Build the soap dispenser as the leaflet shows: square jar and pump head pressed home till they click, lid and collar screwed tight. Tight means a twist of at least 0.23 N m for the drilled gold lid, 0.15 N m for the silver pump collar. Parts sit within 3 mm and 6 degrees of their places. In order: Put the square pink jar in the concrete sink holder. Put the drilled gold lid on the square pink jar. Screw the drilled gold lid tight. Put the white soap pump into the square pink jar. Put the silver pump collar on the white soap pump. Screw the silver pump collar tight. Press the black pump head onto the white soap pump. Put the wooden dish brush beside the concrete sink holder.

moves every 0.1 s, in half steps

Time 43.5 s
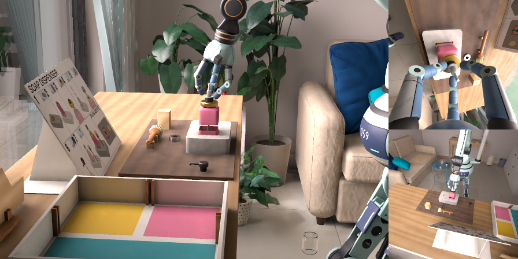C516 R515593667477597508422476558030t500477647i520512647m480512647e590470653

R500452500500498500500t500494500i505502500m495503500
R500428500502484498500t500491500i507504500m493504500
R496422504504468494500
R473446520509446491500
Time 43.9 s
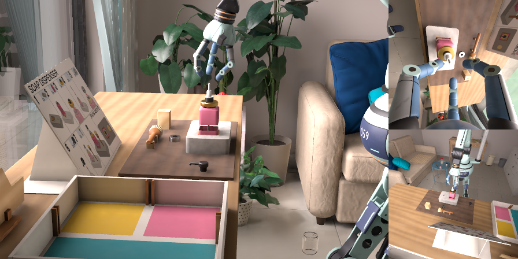C516 R514578667477597506413477543045t500469647i526515647m474515647e597465652

R445482536513430491500
R424514549515424493500
R420534553514426495500
R424548553514426495500
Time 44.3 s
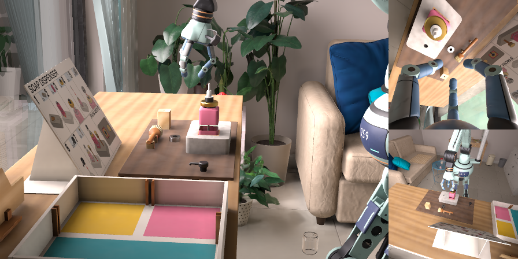C516 R498582678481598504403481488047t500468647i527516647m473516647e586474658

R431560545514424495500
R450580533513422491500
R469598520513420487500
R483606509509422485500
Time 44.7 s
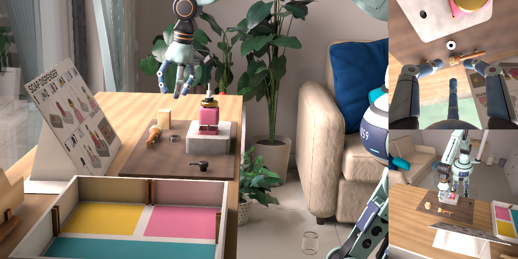C516 R489600684488599502425492434047t500468647i527516647m473516647e571492664

R492604503505428484500
R496596502503434486500
R500586500501442488500
R500562500501458492500
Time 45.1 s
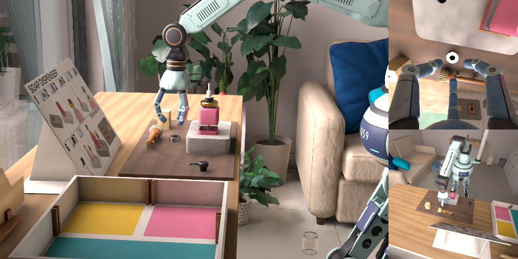C516 R489620684498600500462499407047t500468647i527516647m473516647e563510666

R500538500500474494500
R500520500500486496500
hold
hold
R500500500
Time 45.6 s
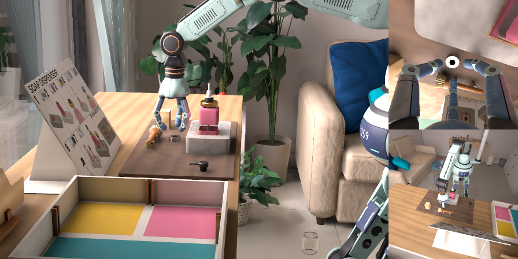C516 R489623684500600500471500404047t500468647i527516647m473516647e561515667

hold
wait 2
R502510500500520506500t500503500i496498499m504498499
R506520502499540510500t500506498i492495497m509495497
R506524502499540510500t500502499i497498499m504498499
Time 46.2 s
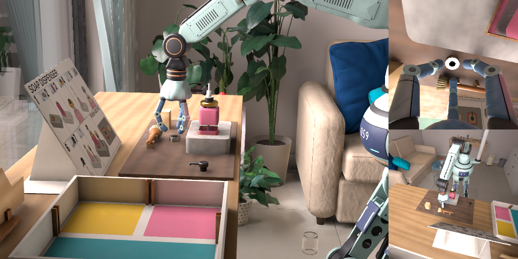C516 R489626684497600500457499410040t500471646i524514646m476514646e561514667

R504526502499532508500t500500501i501501500m499501500
R502528502500518504500t500498501m496502501
R500526500t500503501i498499501m502498501
R500516500t500505500i497498501m503498501
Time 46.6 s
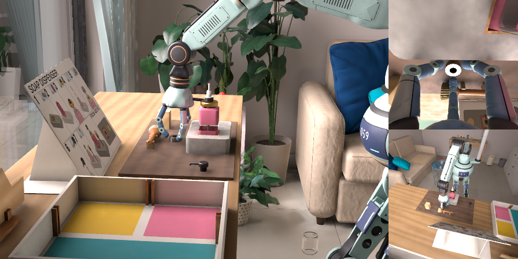C516 R489631685493600501444497417039t500471647i524514646m477513646e561516667

Rt500505500m503498501
Rt500505500i496497500m504498500
Rt500505500i496497500m505497500
Rt500501500i495497500m501500500
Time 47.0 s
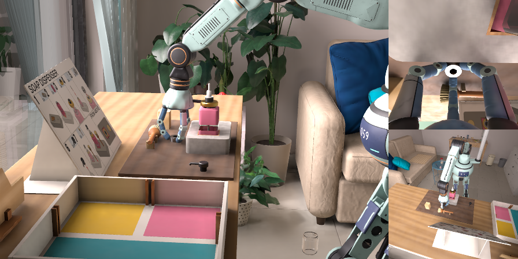C516 R490632685493600501444497417030t500477647i520512647m480511648e560516667

Rt500503498i496498498m505497498
Rt500507497i492495496m509495496
Rm509495495
hold
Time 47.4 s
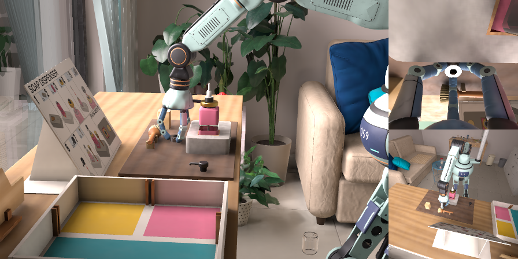C516 R490632685493600501444497417029t500478647i519511647m481511647e560516667

hold
R500478500500498500500m508495497
R500456500500494500500i492496496
R500432500500478500500
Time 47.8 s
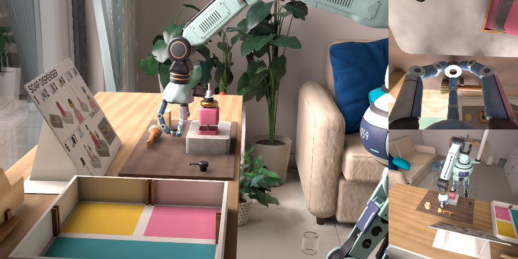C516 R489627685493600501446497416029t500478647i519511647m481511647e562513667

R502416500500462498500
R504406498500452498500
R508404495500446498500
R521408485500442496500t500508497i491495496m510494495
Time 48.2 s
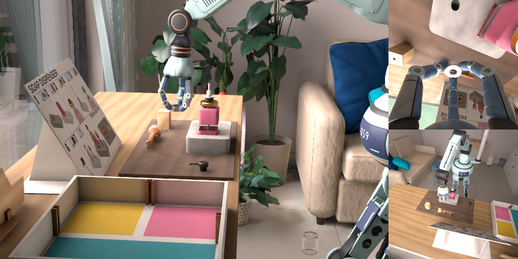C516 R491606684494600498483497402029t500478647i519511646m481511647e567501666

R536414476500442498500i490495496m511494495
R549424465500444498500t500509496
R557432460498446498500
R561434456498446498500i489494495m511493495
